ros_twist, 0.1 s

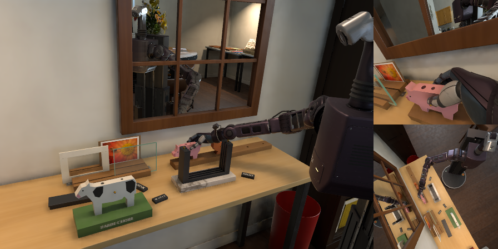R 546 -456 93, 62 53 -57, 64 -76 0, 18, tips 12 28 106, 20 59 105, 3 59 104, -10 77 102, -23 78 91. Base. Camera 346 740 684, 17 -91 -37, -98 -21 6

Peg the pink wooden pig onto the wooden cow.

twist: {linear: {x: 0.005, y: 0.007, z: 0.109}, angular: {x: 0.00, y: 0.00, z: 0.00}}
gripper: {position: 0.004}
thumb: {thumb_x: 0.000, thumb_y: 0.000, thumb_z: 0.000}
index: {index_x: 0.000, index_y: 0.000, index_z: 0.000}
middle: {middle_x: 0.000, middle_y: 0.000, middle_z: 0.000}
ring: {ring_x: 0.000, ring_y: 0.000, ring_z: 0.000}
little: {little_x: 0.000, little_y: 0.000, little_z: 0.000}
cmd_vel: {linear: {x: 0.000, y: 0.000}, angular: {z: 0.00}}
